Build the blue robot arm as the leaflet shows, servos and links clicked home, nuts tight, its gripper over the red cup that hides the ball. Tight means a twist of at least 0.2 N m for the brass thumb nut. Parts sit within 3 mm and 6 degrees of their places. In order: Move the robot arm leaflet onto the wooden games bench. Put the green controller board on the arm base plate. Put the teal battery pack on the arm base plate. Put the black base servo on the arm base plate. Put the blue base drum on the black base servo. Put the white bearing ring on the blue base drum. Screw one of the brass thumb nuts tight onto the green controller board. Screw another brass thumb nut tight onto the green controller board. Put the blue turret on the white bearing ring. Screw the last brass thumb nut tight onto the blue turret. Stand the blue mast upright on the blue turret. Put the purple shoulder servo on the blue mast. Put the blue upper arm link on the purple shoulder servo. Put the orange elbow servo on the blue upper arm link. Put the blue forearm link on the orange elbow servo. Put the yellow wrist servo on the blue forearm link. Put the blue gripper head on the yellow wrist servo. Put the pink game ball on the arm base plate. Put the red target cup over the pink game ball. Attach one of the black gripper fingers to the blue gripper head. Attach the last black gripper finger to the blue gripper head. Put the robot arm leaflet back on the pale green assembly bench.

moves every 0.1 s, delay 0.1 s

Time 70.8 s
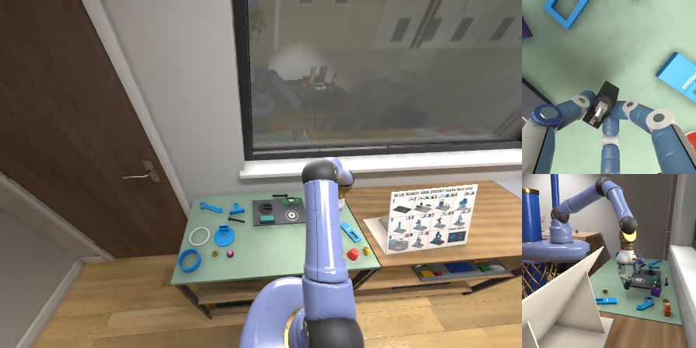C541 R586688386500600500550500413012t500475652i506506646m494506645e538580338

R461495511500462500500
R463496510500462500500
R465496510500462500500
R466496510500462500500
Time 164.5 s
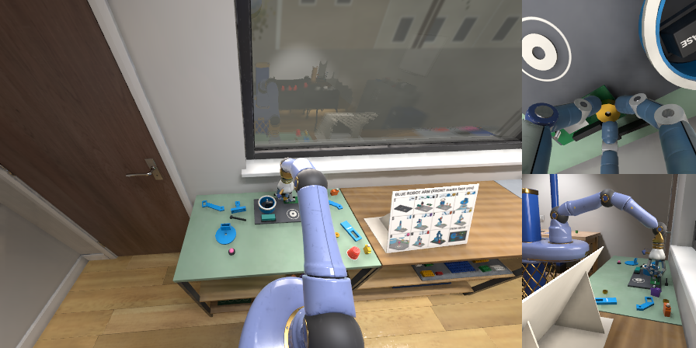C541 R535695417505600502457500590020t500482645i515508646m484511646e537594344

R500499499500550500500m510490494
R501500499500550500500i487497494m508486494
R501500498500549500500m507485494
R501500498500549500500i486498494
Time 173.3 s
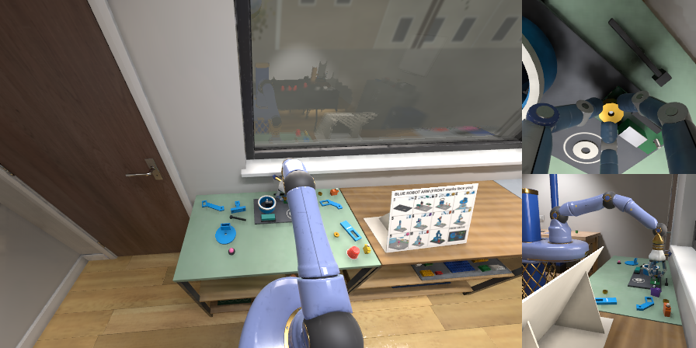C541 R535696418501600500596499529018t500484644i517508645m486508644e529596345

Ri502500500m500501500
R500498502
Rt500501499m502501499
Rt500500499i501500500
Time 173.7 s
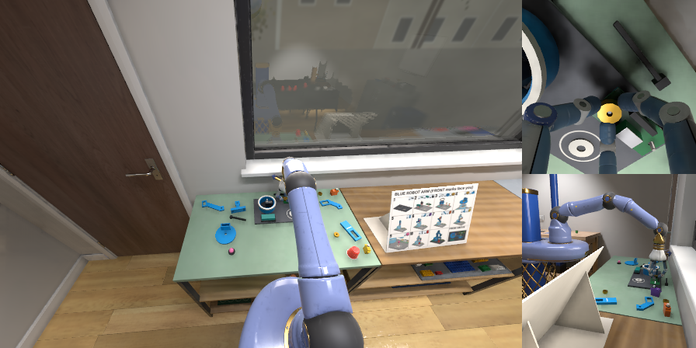C541 R535695418501600500594499534023t500482645i519508646m482508646e530597345

R501497500500497500500m503501498
R501495500500494500500m504501498
R500494500500491500500t500501499m505501498
R500495500500488500500
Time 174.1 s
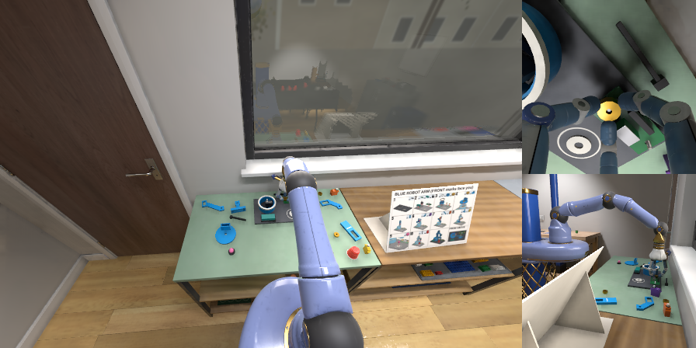C541 R535694418501600500592499540023t500481644i520508646m484510645e530597345

R500496500500487500500t500501500
R500496500500488500500t500498502i500501501m497501502
R500497500500493500500t500496502i500502500m495501502
Rt500496502i500503501m494501502
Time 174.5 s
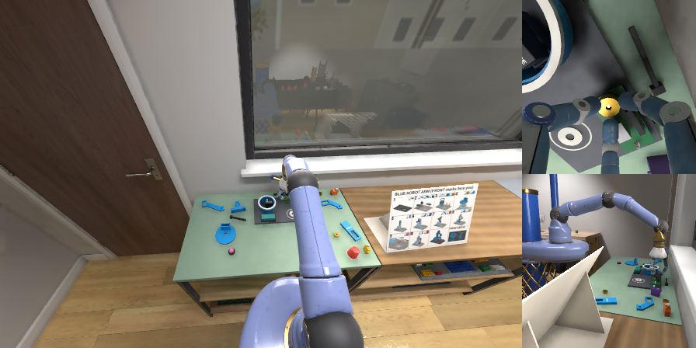C541 R535692418501600500583499555023t500481645i520509646m485510645e531595344

Rt500497501m496501501
Rt500498501
Rm499501501
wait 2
R501500500
hold
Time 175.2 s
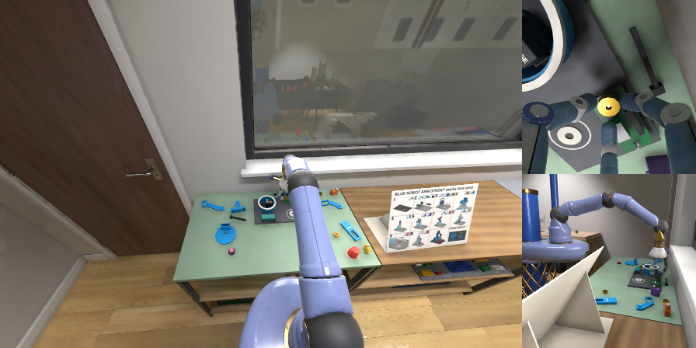C541 R535692418501600500583499556030t500477646i520512647m480512647e531595344

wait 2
R500499500
R500498500500496500500
R500499500500478500500
R500502499500459500500
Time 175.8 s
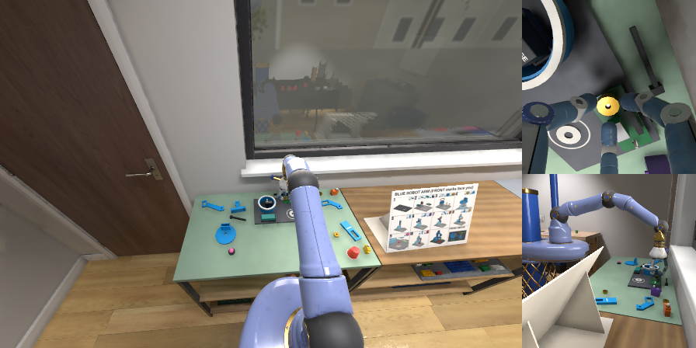C541 R536692418501600500582499558030t500477646i520512647m480512647e531595344

R501501500500450500500
R500499500500448500500
R500499500500447499500
R499499500500448499500
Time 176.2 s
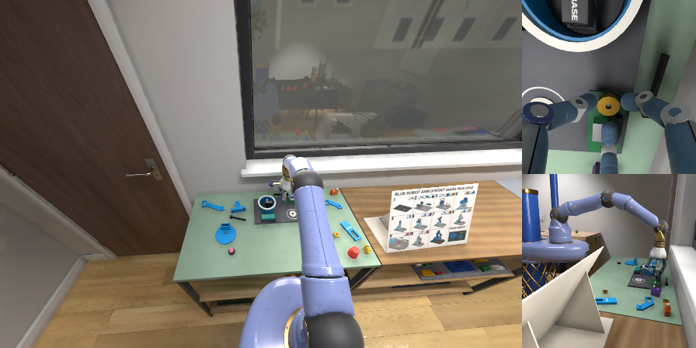C541 R536692418501600500526499597030t500477646i520512647m480512647e535595344

R500499500499449500500
R500499500499448500500
R500500501500448500500
R500500500500452500500
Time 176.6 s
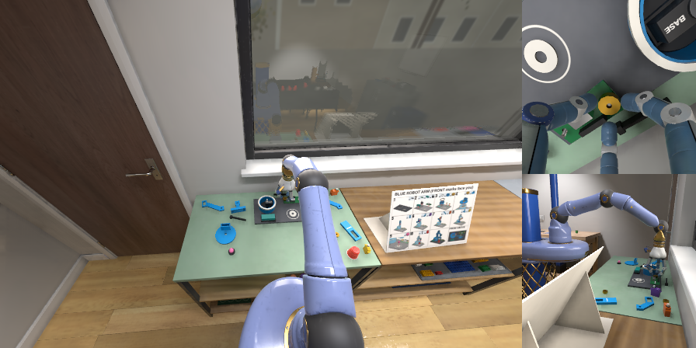C541 R535692418502600500449501586030t500477646i520512647m480512647e539595344

R500500500500471500500
R500500500500489500500
R500500500
hold
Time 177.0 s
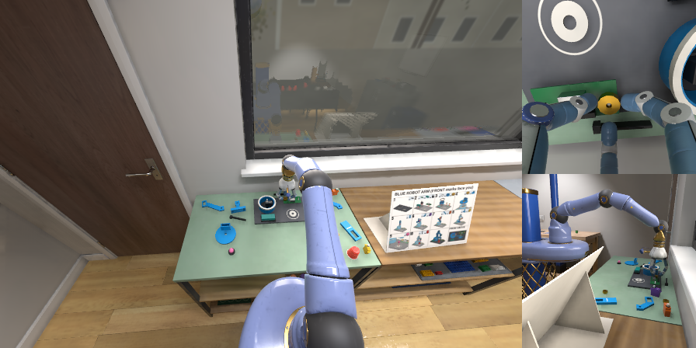C541 R535692418502600501416501554030t500477646i520512647m480512647e541595344

hold
R500503499
R500507499501500500500
R500508499
R501506499501500501500
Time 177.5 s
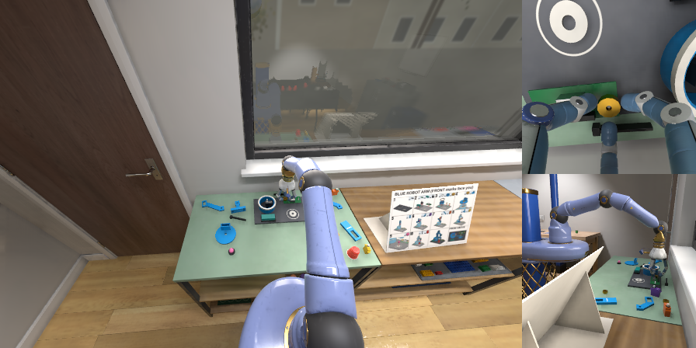C541 R535694418502600502416501554030t500477646i520512647m480512647e541595344

hold
Rt500498501
Rt500497501
Rt500496501
Rt500501501i497498500m502498500
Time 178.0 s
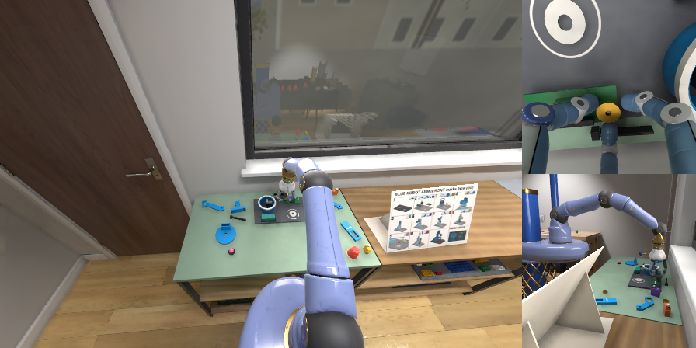C541 R535695418501600502416499554029t500479646i520512647m480512647e542595345

Rt500507501i492495500m507495500
Rt500502500i497498499m503498499
Rt500508496i488493494m512493494
Rt500515491i480488486m519489487
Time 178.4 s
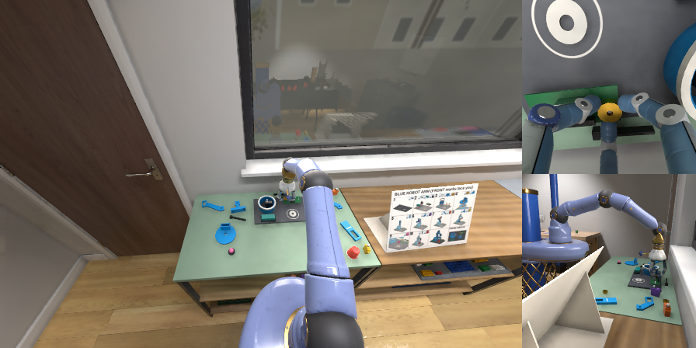C541 R536695418501600502416499554022t500481647i517510647m483509647e542595344

R500500500i479488486m520489487
Rm519490488
Rm518491489
Rt500516491i477487485m521489487
Rt500515492i479488486m520490488
hold
Rt500517490i476486483m522488485
Rt500519489i473484481m525487483
Rt500521488i472484479m526486482
R499498500
Rt500520488m526487482
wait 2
R499498500500506500500
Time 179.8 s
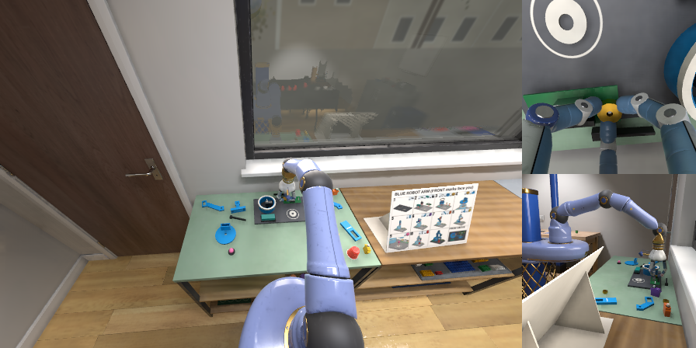C541 R536696418501600502416500554018t500483645i515509645m485507645e541596344

R499498500500512500500
R499498500500514500500
R499498499500514500500
R499498499500514500500
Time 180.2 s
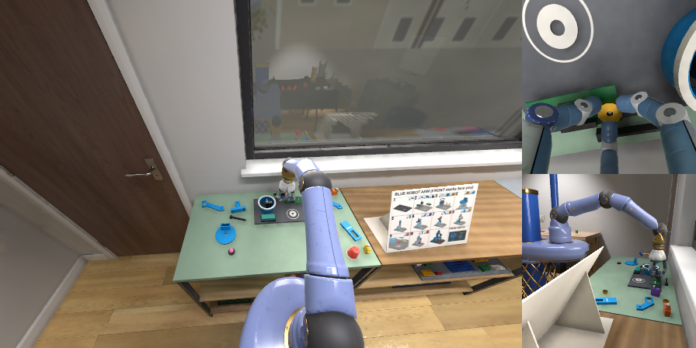C541 R536696418501600502424500565018t500483645i516507645m486509645e541596345

R499498500500514500500
R499498500500515500500i470488479m523483482
R500498500500515501500
R500498500500514501500i470491480m523481482
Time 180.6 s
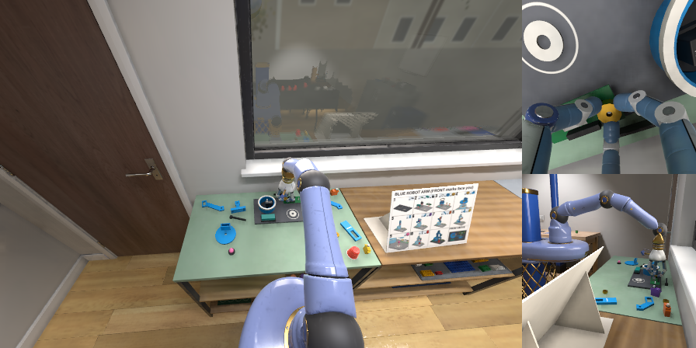C541 R535696418501600502440499580018t500483645i516504645m487511645e539596345

R500498500500514500500
R500498500500514500500i469494481m521479482
R500498500500514500500
R500498500500514500500t501520489i468495481m520477482
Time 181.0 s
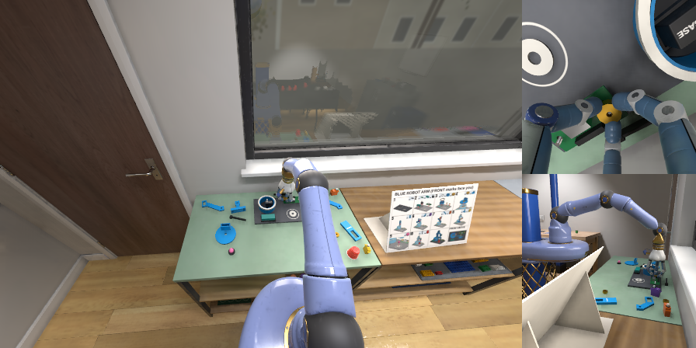C541 R536696418501600501457499590018t500484644i517503645m488512645e538596345

R500498500500514500500t501520489i468496480m520476482
R500498500500514500500
R500498500500513501500t501520489i467497481m519475482
R500498500500510501500
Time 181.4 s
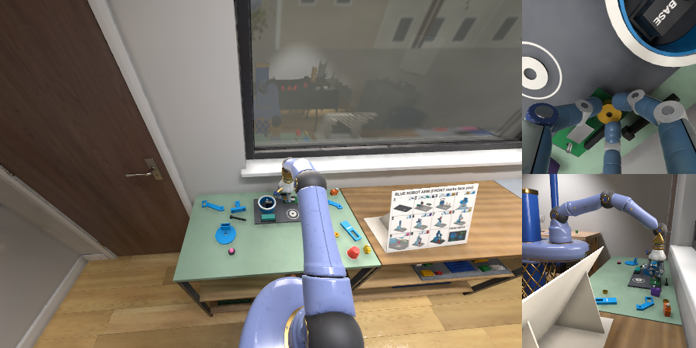C541 R535696418501600501479499598018t500484644i516503645m488512645e537596345

R500498500500507500500t501520489i467499480m519473481
R501498500500506500500
R500500500500499500500t501520488i466501480m518471480
hold
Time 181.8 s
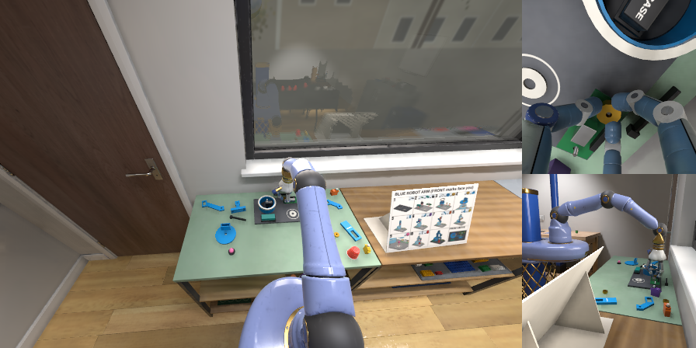C541 R535696418501600501488499599018t500483645i516502645m488513645e537596345

Rt501520488i466502480m518470480
Rt501520489m518470480
Rt501520489i466502480
Rt501516491i471502485m516475484
R501499500500494500500t500506497i490498496m506490496
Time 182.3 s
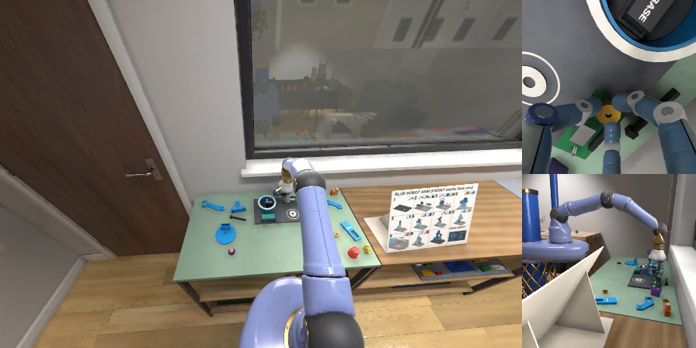C541 R535696418501600501484499599017t500483645i516503645m487512645e537596345

R501499500500487500500t500499500i501500500m500500501
R501499499500483501500t500499500i501501500m499501500
R501500499500482501500
R501500500500482500500
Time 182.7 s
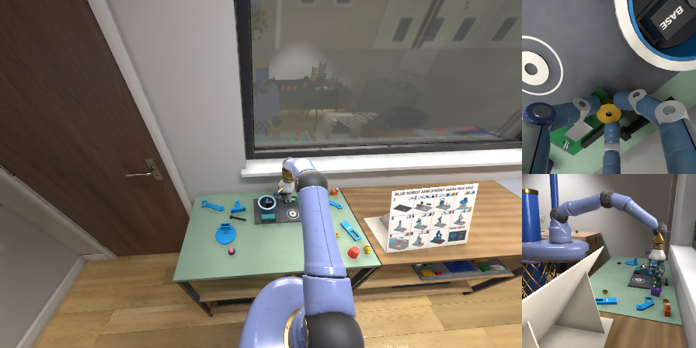C541 R535695418500600502465499594022t500481645i518504646m485513646e538595345

R500500500500482500500
R500500499500488500500
hold
Ri498498499m502500499
